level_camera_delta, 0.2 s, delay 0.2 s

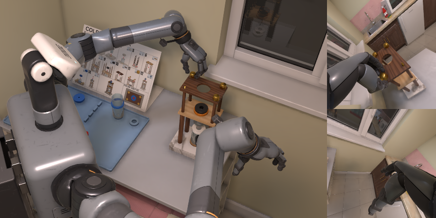R 284 978 734, 0 100 0, 92 0 40, 96, tips 17 -13 122, 29 106 123, 6 107 125, -18 107 121. L 151 1151 1307, -1 100 0, -89 -1 46, 24, tips 17 -27 123, 25 -68 125, 6 -66 124, -13 -42 57. Base. Camera 2315, 2 72 69, 100 -3 0

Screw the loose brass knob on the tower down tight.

R501500499 L500501498501409499502t500501500i500500500m500497500r500501504 B500500500
